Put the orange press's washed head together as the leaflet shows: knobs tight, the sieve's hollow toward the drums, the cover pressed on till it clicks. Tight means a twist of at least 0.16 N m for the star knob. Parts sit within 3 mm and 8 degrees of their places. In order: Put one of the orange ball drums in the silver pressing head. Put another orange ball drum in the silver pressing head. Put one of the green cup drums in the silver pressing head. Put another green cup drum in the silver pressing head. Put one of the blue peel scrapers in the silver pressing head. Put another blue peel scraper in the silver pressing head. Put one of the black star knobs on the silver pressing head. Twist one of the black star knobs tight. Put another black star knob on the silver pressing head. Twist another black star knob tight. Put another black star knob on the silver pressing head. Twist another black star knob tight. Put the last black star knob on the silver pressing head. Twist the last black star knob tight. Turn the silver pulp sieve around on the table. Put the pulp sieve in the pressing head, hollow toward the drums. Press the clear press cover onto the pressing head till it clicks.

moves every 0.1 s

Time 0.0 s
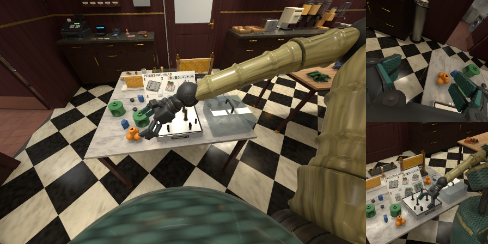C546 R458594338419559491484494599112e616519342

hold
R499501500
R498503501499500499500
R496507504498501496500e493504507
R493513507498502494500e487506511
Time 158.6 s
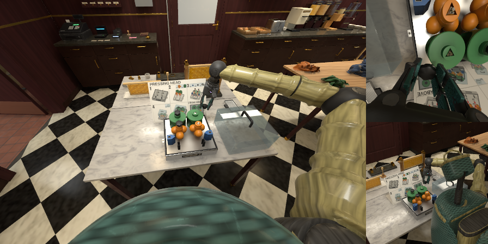C546 R535623406486599505403486519035e642566336

R483498489508466500500
R482497490509466499500
R482497490509467499500e498501502
R483497490509467499500e498503502
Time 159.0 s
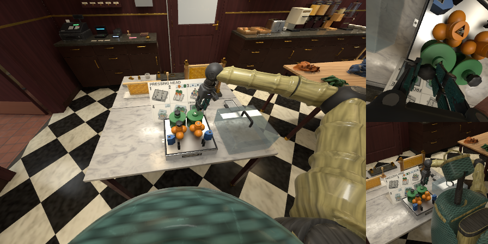C546 R527622401484598510407488466035e641565337

R483497490509466498500e497502503
R484497490509469498500e498500502
R487498492507475498500e498500502
R491498495505483499500
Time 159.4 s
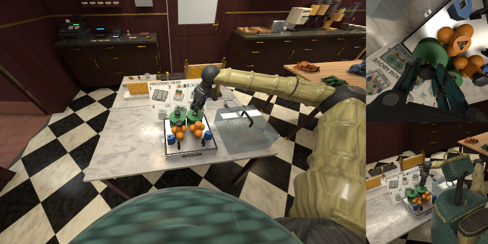C546 R521621397481597514432498427035e639566339

R496499497502492500500
hold
R500499500500500500500
hold
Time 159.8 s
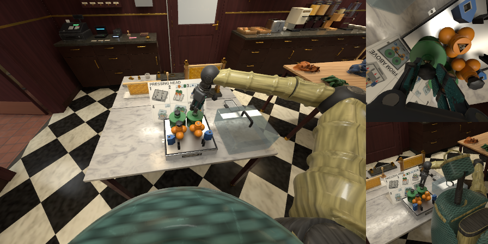C546 R519620397480597515437499422035e639566339

R500502500
R501507500
R502509500
R501507500
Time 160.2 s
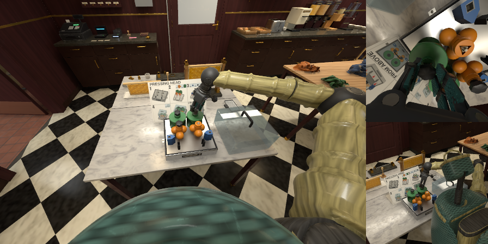C546 R520623397480597515437499422035e640567338

R500505500
R499505500500500499500
R500504500500503499500
R501503499501509499500
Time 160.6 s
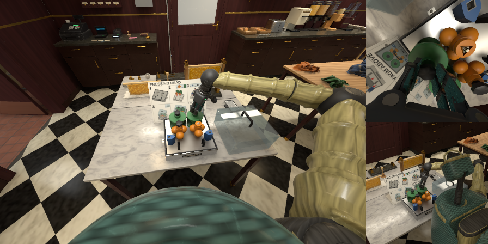C546 R520625397481597515435499424035e640567339

R501503499500520499500
R500503499500533499500e493500506
R500503500500541499500
R500503500500544499500
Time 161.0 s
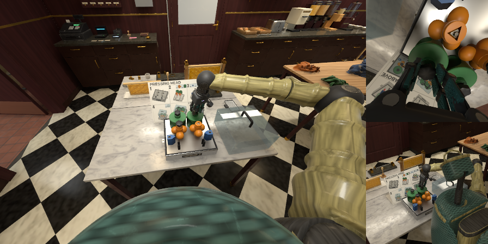C546 R520625397491597523406500466035e637566341

R500503500499546499500e484496513
R500503500499547499500
R501503500499548500500e479498515
R501503500499549500500
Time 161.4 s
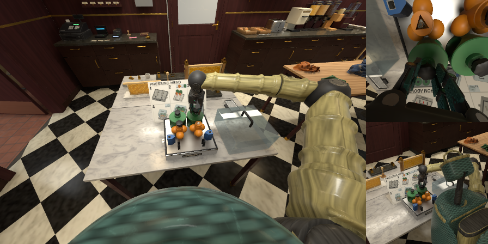C546 R520624397508597523407499536035e630563346

R501502501499551500500e478501515
R501502501499553500500
R501502501500554500500e482504512
R502502501500554499500
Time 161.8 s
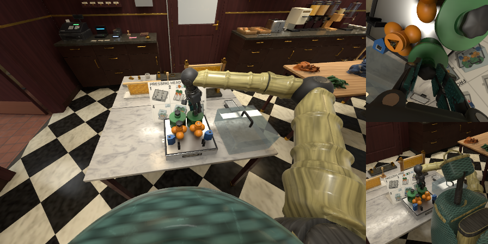C546 R519625397522597510461500592035e621564352

R502502501500554499500
R502502501500555499500e490505506
R502502501499555500500
R502502500499556500500e499508501
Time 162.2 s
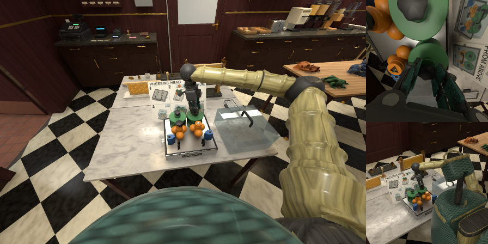C546 R519624398521597490542500591035e616565355

R502502500499557499500
R502502500499557500500e508507496
R502502500499556500500
R502502499499556500500
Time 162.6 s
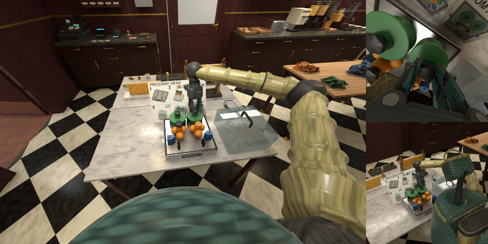C546 R519625398506597477596500528035e619568354

R502502499499555500500e518505489
R502502499499554500500
R502502498499554500500e522501485
R502502498499553500500
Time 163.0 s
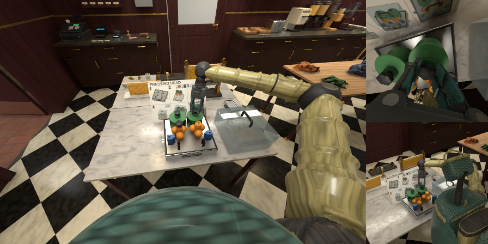C546 R520625398487597480585500448035e628568348

R501501498499551500500e522502484
R501501498499548500500
R501501498499539500500
R501501499499521500500
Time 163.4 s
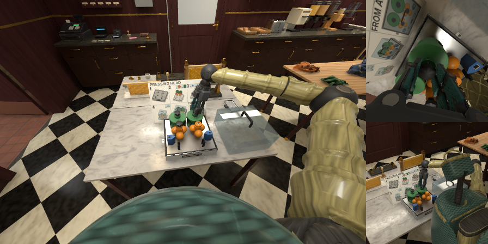C546 R520625398477597491538501408035e636567342

R501501499499507500500
hold
hold
R501501499499500500514
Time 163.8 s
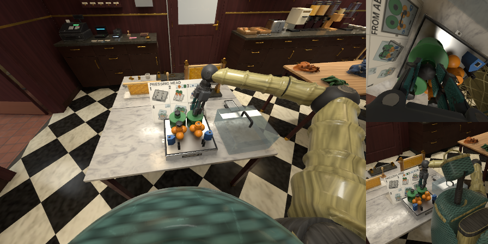C546 R520625398477597492536500407035e636567342

hold
R501501499500500500500
R499500500
R498499500500493499500
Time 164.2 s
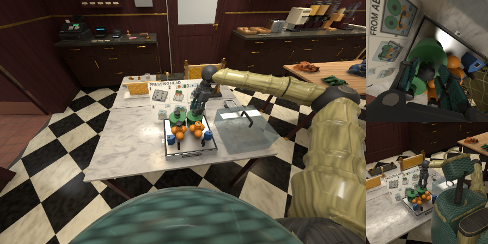C546 R520626397477597491537500407049e636567341

R498499500500475499500e490502508
R499499501501459499500
R499499500502452498500e482503514
R498498500503450498500
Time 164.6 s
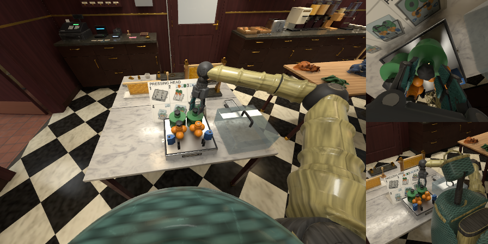C546 R520625397488598482585501447049e631567346

R498500499503447499500
R499501500502446499500e484500511
R499500500503446499500
R498500500503446500500
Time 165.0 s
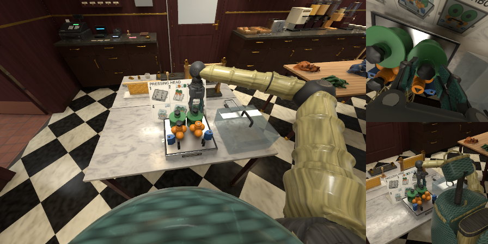C546 R520624397504599483597500526049e623567351

R499499499503446501500e492500505
R499500499502446501500
R499500499502447502500
R499500499501446502500e502501499
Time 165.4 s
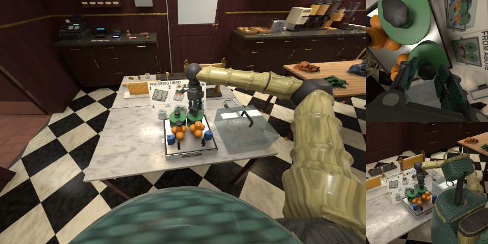C546 R520625397512599494546500589049e622566352

R500499499501447502500
R500500499501448502500
R500500500500449503500e507501495
R500500499499450503500
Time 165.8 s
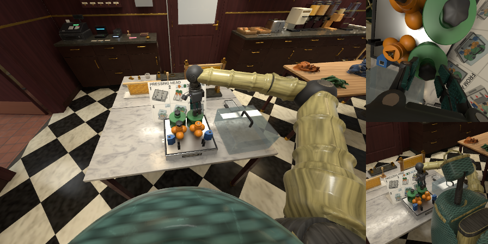C546 R520624397509600503469500595049e624566350

R500500499499451502500e510505494
R500499500499451502500
R500500500498451502500
R501500500498451501500e507503495
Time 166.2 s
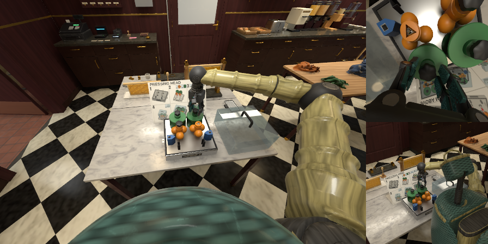C546 R520625397503600505412500548049e628567348

R500500500498451501500
R499500500498451501500e503504498
R500499500498451500500
R500500499498451499500e500502500
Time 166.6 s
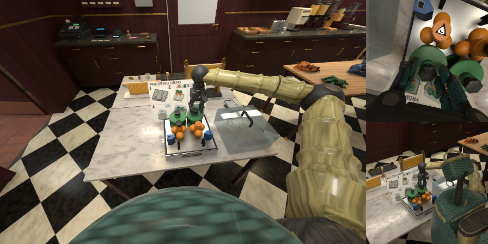C546 R520625397499600503403500474049e629568347

R499500500498451499500
R499500500498454499500
R499499500499468499500e497500502
R499499500500484500460
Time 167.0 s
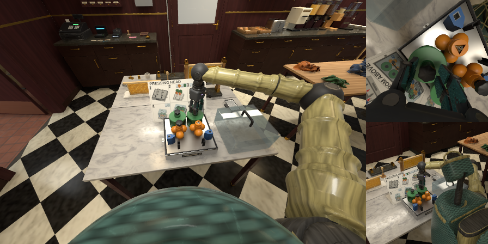C546 R520623397500600500433500426049e628567348

R499500500500494500460
R500500500500499500460
R500500500500500500490
R500500500500502500490
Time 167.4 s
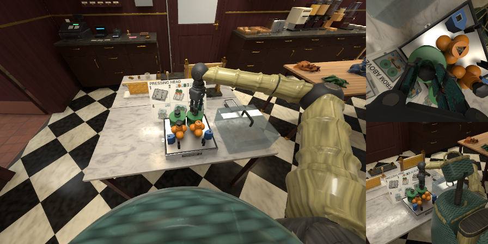C546 R520623397500600500435500424035e629568347

R500500500500514500490
R500500500500528500500e500500500
R500500500500540500500
R500500500500547500500e500499500
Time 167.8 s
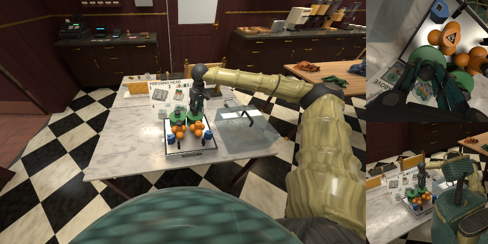C546 R520624397500600500407500463035e629568347

R501500500500550500500
R501500500499550500500e500500500
R501500500499551500500
R502500500500551500500e499499500
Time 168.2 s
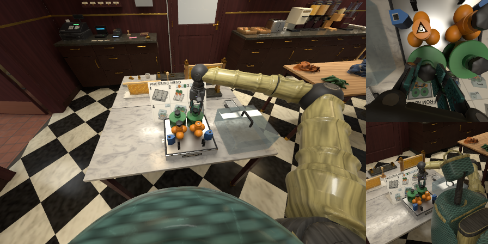C546 R520624397500600500407500537035e629568348

R502500500500550500500
R502500500500550500500e500501500
R502500500500550499500
R502500500500550499500
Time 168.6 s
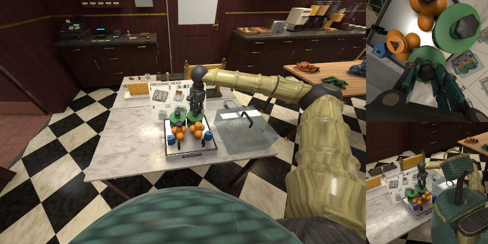C546 R520626397499600500459500591035e629568348

R502500500500550500500e501500499
R503500500499551500500
R503500499499551499500
R502500499499550499500e500499500
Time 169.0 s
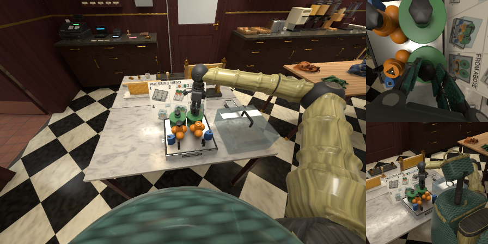C546 R520625397499600500534500594035e629566347

R502500499499550499500
R502500499499550499500e500498500
R502500499499551499500
R501500499499550500500e500500500
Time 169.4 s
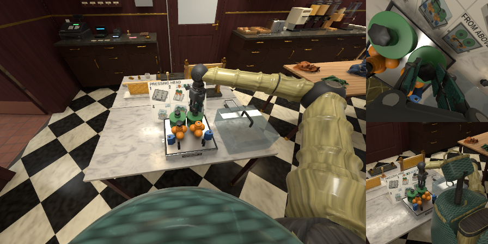C546 R520625397500600501590500544035e629566347

R501500499499550500500
R501500499499550500500
R501500498499550500500e501498499
R501500498499550500500
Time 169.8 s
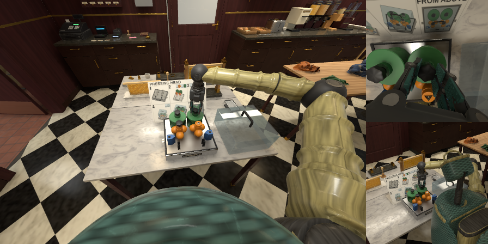C546 R520624397500600501595500470035e628564347

R501500499499550500500e500499500
R501500499499550500500
R500499499499548500500e500499500
R500499499500545500500
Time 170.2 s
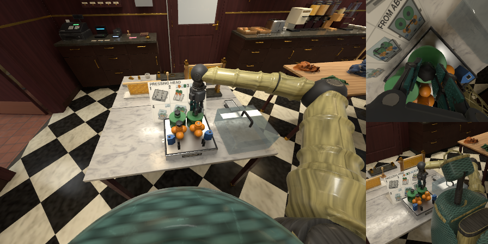C546 R520625397500600500549500413035e628564347

R500499499500529500500
R500499499500511500500
hold
hold
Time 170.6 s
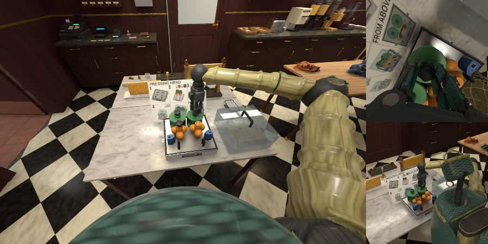C546 R520625397500600500533500405035e628563347

R500499499500499500514
hold
hold
hold
R499500500500499500500
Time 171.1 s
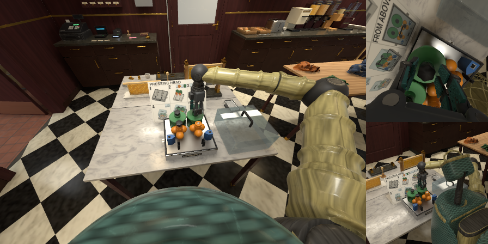C546 R520625397500600500533500406049e628563347

R500500500500484500500e501506500
R500501500500466500500
R500501500500455500500
R499500500500452500500e500501500
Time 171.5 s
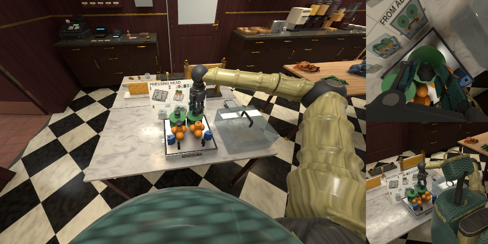C546 R520625397500600500570500429049e628565347

R499500499500451500500
R499500499500451500500e501504500
R500499500500451500500
R500500500500450500500
